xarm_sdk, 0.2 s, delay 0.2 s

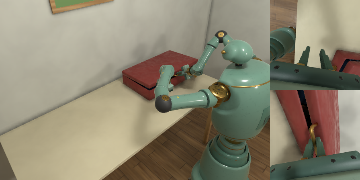R 580 -69 142, 84 -1 -54, 54 0 84, 10. L 415 305 190, 10 1 -99, 99 -2 10, 30. Base. Camera -330 1157 1037, 63 -52 -57, -65 -76 -4
right.set_servo_cartesian([580.1, -68.6, 141.5, 122.6, 0.2, 89.6])
right.set_gripper_position(77)
left.set_servo_cartesian([414.8, 305.2, 190.0, 174.1, -0.5, 89.0])
left.set_gripper_position(234)
base.move(0.0, 0.0, 0.0)

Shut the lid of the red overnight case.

right.set_servo_cartesian([580.1, -68.5, 131.9, 122.7, 0.2, 89.6])
right.set_gripper_position(57)
left.set_servo_cartesian([414.7, 305.3, 190.2, 174.0, -0.5, 89.0])
base.move(-0.1, -0.1, 0.0)
